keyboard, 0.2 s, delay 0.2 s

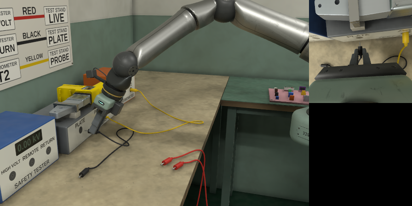R -182 381 943, -45 89 3, 26 10 96, 12. Base. Camera 439, 0 30 95, 100 0 0

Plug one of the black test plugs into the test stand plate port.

> a3 w3 x12
